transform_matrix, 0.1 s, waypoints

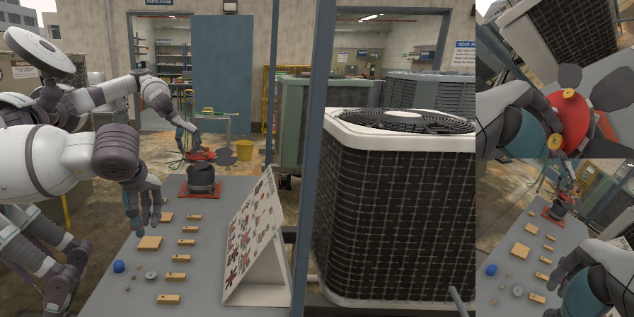R 600 -609 245, 0 0 -100, 30 95 0, 28, tips 21 34 153, 34 82 155, 9 82 154. L 666 142 213, -1 -1 -100, -99 -10 1, 28, tips 21 -34 154, 34 -82 154, 9 -82 154. Base. Camera 752 -1294 637, 10 94 -31, 99 -10 2
right matrix: -0.954 0.299 -0.001 0.600 0.299 0.954 -0.002 -0.609 0.001 -0.002 -1.000 0.245; gripper: 0.028; thumb: 0.021 0.034 0.153; index: 0.034 0.082 0.155; middle: 0.009 0.082 0.154
left matrix: 0.101 -0.995 -0.013 0.666 -0.995 -0.101 -0.012 0.142 0.011 0.014 -1.000 0.213; gripper: 0.028; thumb: 0.021 -0.034 0.154; index: 0.034 -0.082 0.154; middle: 0.009 -0.082 0.154
base: 0.000 0.000 0.000

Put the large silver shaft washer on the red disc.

right matrix: -0.954 0.299 -0.001 0.601 0.299 0.954 -0.001 -0.610 0.001 -0.001 -1.000 0.244; index: 0.035 0.081 0.154
left matrix: 0.557 -0.830 -0.009 0.667 -0.830 -0.557 0.000 0.142 -0.005 0.008 -1.000 0.214; gripper: 0.027; thumb: 0.021 -0.035 0.153
base: 0.000 -0.001 0.001
